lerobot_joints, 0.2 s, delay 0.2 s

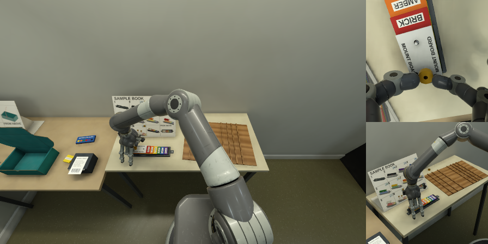R joints -21 67 44 79 145 -64 113, 501 477 55, 2 0 -100, -95 30 -2, 17, tips 0 -23 158, 30 103 173, 0 18 159, -30 101 173. Torso joints 875. Base. Camera 17 157 891, 65 0 -76, 1 -100 0
{"j1.pos": -21.1, "j2.pos": 66.7, "j3.pos": 43.8, "j4.pos": 79.3, "j5.pos": 144.6, "j6.pos": -64.1, "j7.pos": 113.3, "grip.pos": 11, "thumb_x.pos": 0.0, "thumb_y.pos": -23.1, "thumb_z.pos": 157.6, "index_x.pos": 30.3, "index_y.pos": 102.8, "index_z.pos": 172.8, "middle_x.pos": 0.0, "middle_y.pos": 17.5, "middle_z.pos": 159.3, "ring_x.pos": -30.3, "ring_y.pos": 101.0, "ring_z.pos": 173.1, "t1.pos": 875.4, "forward.pos": 0.0, "left.pos": 0.0, "turn_left.pos": 0.0}

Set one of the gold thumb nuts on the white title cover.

{"j1.pos": -28.1, "j2.pos": 62.9, "j3.pos": 32.0, "j4.pos": 77.5, "j5.pos": 156.9, "j6.pos": -60.0, "j7.pos": 153.8, "grip.pos": 1, "thumb_x.pos": 0.0, "thumb_y.pos": -19.7, "thumb_z.pos": 156.1, "index_x.pos": 30.3, "index_y.pos": 102.4, "index_z.pos": 173.0, "middle_x.pos": 0.0, "middle_y.pos": 12.9, "middle_z.pos": 157.9, "ring_x.pos": -30.3, "ring_y.pos": 100.9, "ring_z.pos": 173.2, "t1.pos": 875.4, "forward.pos": 0.1, "left.pos": 0.0, "turn_left.pos": 0.0}
